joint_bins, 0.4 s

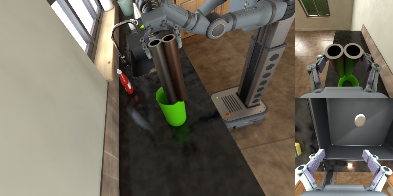R joints 54 0 59 0 -113 0, 642 -216 105, 0 0 -100, 0 -100 0, 106. L joints 89 1 46 -72 -105 -132, 625 439 519, 0 92 -40, 100 0 0, 86. Torso joints 773. Camera 653 847 783, 15 -65 -74, -94 13 -30

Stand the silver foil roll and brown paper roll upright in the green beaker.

128 128 128 128 128 128 255 129 115 133 140 128 121 190 128
